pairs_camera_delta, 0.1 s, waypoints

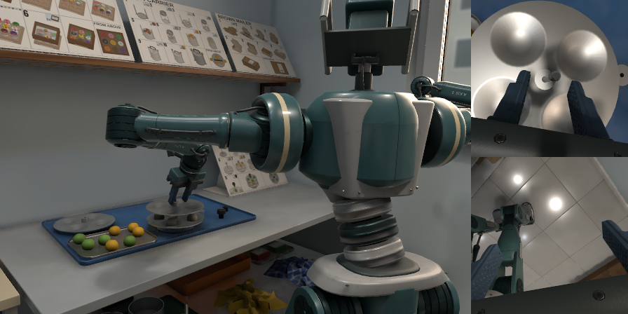R 599 -22 1200, -2 99 15, 97 -2 26, 110. L -186 137 1181, -35 80 49, 73 -10 67, 42. Base. Camera 419, 2 -99 -15

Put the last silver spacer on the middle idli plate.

R: position x=+0 y=+0 z=+0 | L: position x=+30 y=-13 z=+14 rotation rx=-0.2 ry=-19.1 rz=-2.8 grip=+8 | base forward=+0 left=+0 turn_left=+0.0
